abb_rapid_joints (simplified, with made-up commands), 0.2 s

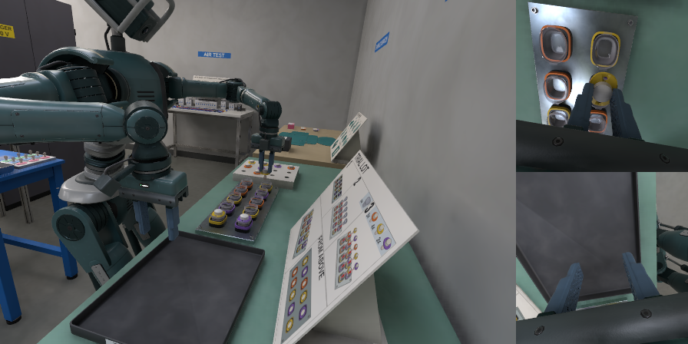R joints 107 103 -110 130 -91 86 -51, 282 -395 131, 2 11 -99, -98 21 0, 50. L joints 91 28 -99 91 -90 82 -45, 484 100 114, 0 1 -100, 95 -31 0, 22. Torso joints 440. Base. Camera 468 -856 414, -1 95 -31, 100 3 7
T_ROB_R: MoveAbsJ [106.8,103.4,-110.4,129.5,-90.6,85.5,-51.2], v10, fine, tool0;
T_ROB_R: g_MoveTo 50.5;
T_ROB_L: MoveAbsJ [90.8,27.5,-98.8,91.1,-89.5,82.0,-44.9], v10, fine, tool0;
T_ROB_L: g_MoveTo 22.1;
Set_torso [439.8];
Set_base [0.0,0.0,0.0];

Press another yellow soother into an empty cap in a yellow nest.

T_ROB_R: MoveAbsJ [106.9,103.4,-110.4,129.5,-90.6,85.5,-51.2], v10, fine, tool0;
T_ROB_L: MoveAbsJ [90.3,18.6,-97.9,88.6,-89.9,82.1,-35.9], v400, fine, tool0;
T_ROB_L: g_MoveTo 12.1;
Set_base [-0.2,0.2,0.0];
